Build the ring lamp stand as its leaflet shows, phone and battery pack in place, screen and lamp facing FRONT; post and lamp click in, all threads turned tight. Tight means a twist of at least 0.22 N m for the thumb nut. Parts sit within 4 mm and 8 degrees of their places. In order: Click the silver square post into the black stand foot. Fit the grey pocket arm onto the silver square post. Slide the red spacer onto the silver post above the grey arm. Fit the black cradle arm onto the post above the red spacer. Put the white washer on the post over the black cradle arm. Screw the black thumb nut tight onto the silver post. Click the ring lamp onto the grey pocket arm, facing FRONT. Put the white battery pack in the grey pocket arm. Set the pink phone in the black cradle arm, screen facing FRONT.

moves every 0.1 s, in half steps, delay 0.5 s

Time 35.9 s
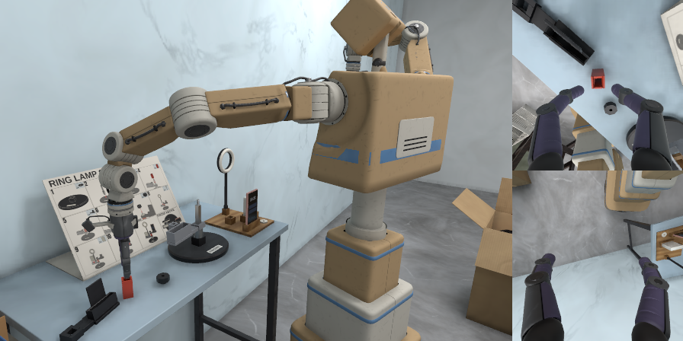C515 R597534637499600500423500437126t500426646i500574647e647466612 L417627455501600500459500591042t500530646i500471646e463527448

L503504501
L502514499
L502522499t500499500i500501500
L503526501t500494499i500508499
L503524501t500495500i500504500
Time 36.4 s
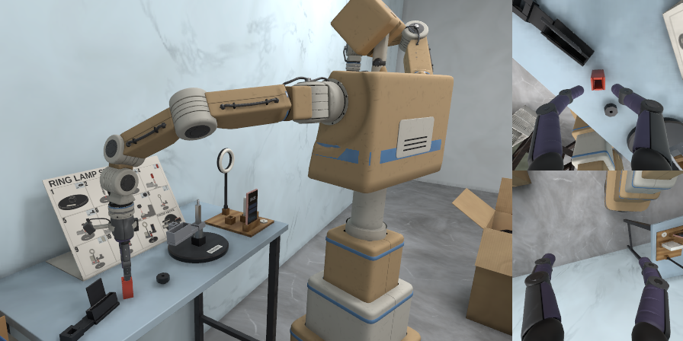C515 R597534637499600500423500437126t500426646i500574647e647466612 L417627455500600500459500591042t500530646i500471646e463527447

L503516501t500495500i500504500
L503508498t500493499i500509498
Lt500482494i500526491
L503498501t500495499i500506499
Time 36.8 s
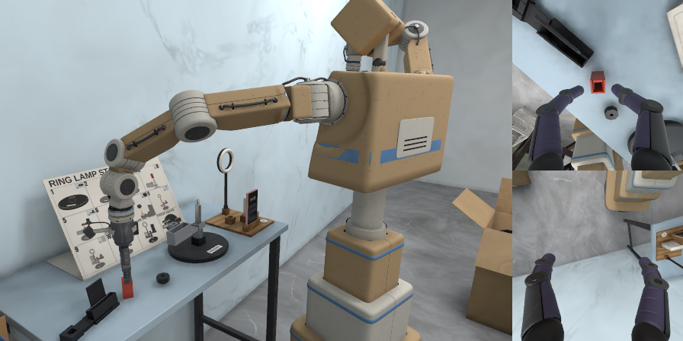C515 R597534637499600500423500437126t500426646i500574647e647466612 L417631455500600500459500591042t500529646i500471646e462530450

Lt500504501i500495502
Lt500497500i500504500
Lt500482493i500526489
Lt500468483i500543473
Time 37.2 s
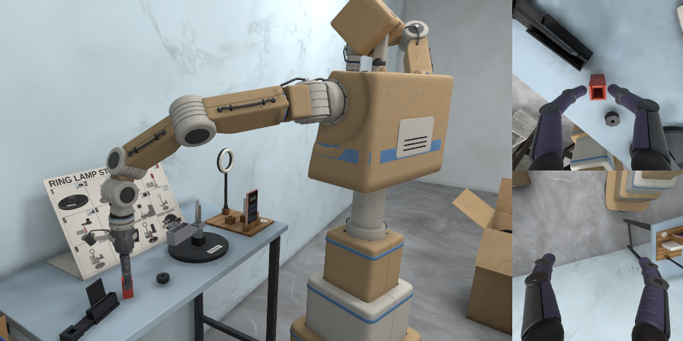C515 R597534637499600500423500437126t500426646i500574647e647466612 L417635455500600500459500591025t500521645i500479645e462532451

Lt500466480i500546468
Lt500466480i500546467
hold
hold
